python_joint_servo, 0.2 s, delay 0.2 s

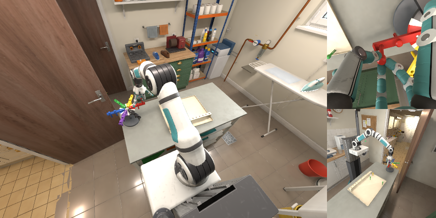R joints -6 45 77 0 56 -14, 705 72 248, 3 1 -100, 94 34 3, 11, tips 0 -13 144, 100 -33 140, 8 11 145, -8 11 145, -95 -31 143. Torso joints 842. Base. Camera 14 158 933, 58 -25 -78, -39 -92 0
arm.servo_j([-0.107, 0.780, 1.350, 0.008, 0.979, -0.246])
arm.gripper.move(0.011)
arm.move_thumb(0.000, -0.013, 0.144)
arm.move_index(0.100, -0.033, 0.140)
arm.move_middle(0.008, 0.011, 0.145)
arm.move_ring(-0.008, 0.011, 0.145)
arm.move_little(-0.095, -0.031, 0.143)
torso.move(0.842)
base.move(0.000, 0.000, 0.000)

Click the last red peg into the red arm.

arm.servo_j([-0.107, 0.830, 1.355, 0.008, 0.926, -0.247])
arm.gripper.move(0.013)
arm.move_thumb(0.000, 0.015, 0.122)
arm.move_middle(-0.008, -0.012, 0.125)
arm.move_ring(0.008, -0.013, 0.124)
arm.move_little(-0.100, -0.032, 0.140)
